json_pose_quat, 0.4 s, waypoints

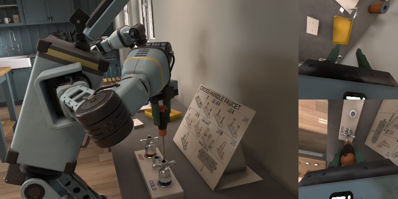R 321 -351 262, -1 -1 -100, 90 44 -1, 33. L 466 351 315, 30 6 -95, 88 36 30, 50. Base. Camera 111 -1109 570, 21 93 -29, 97 -24 -7
{"right": {"position": [0.321, -0.351, 0.262], "rotation": [0.001, -0.530, -0.848, 0.006], "gripper": 0.033}, "left": {"position": [0.466, 0.351, 0.315], "rotation": [0.107, 0.553, 0.819, 0.112], "gripper": 0.050}, "base": [0.000, 0.000, 0.000]}

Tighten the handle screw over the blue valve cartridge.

{"right": {"position": [0.321, -0.352, 0.257], "rotation": [0.003, -0.851, -0.525, 0.007], "gripper": 0.000}, "left": {"position": [0.467, 0.350, 0.315]}}
